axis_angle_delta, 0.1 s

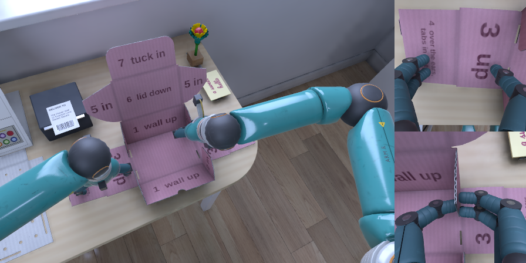R 567 -99 42, 53 -1 -85, -2 -100 0, 0, tips 0 -10 130, 12 5 130, -12 4 130. L 517 159 19, 17 2 -99, -3 -100 -2, 94, tips 0 56 146, 12 -54 147, -12 -55 147. Base. Camera 238 109 746, 39 -27 -88, -40 -91 11

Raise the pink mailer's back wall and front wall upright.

right position: 0.1 0.1 -0.6; rotation: -0.25 0.79 0.56 0.4; thumb: 0.0 0.6 -0.4; index: 0.0 -0.4 -0.2; middle: 0.0 -0.3 -0.3
left position: -0.1 0.1 -1.7; rotation: 0.77 0.60 0.20 0.6; gripper: 7.9; thumb: 0.0 -0.1 0.0; index: 0.0 0.0 0.0; middle: 0.0 0.8 0.2
base: 0.0 0.0 0.0
